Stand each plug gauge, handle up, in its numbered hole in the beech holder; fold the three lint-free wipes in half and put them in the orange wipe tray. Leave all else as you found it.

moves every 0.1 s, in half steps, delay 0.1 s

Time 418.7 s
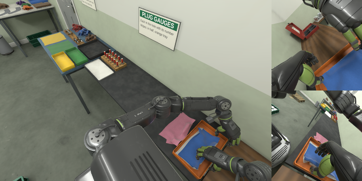C549 R581675285500600500437500577049t515515624i521579626m504579625r488579621l472581609e608635194 L615677312503600496445505583049t515485625i521421625m504421625r487421622l472419609e528631335

Le500494500
hold
hold
B500501500
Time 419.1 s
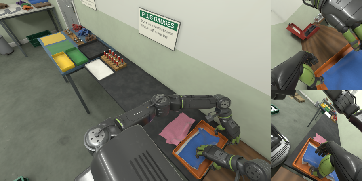C549 R581673285500600500437500577050t515514624i521579626m504579625r488580621l472582609e608634195 L615676313503600496445506583050t515486625i521421625m504421625r487420622l472418609e527630337

B500508500
B500521500
B500535501
B500546501
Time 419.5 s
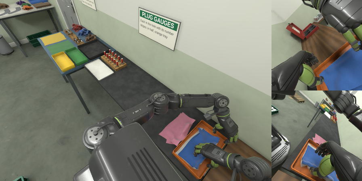C549 R578674289499600501437499577050t515514624i521579626m504579625r488580621l472582609e606634198 L612676317503600496445505583050t515486625i521421625m504421625r487420622l472418609e525630340

B500554501
B500558501
B501558501
B501553501
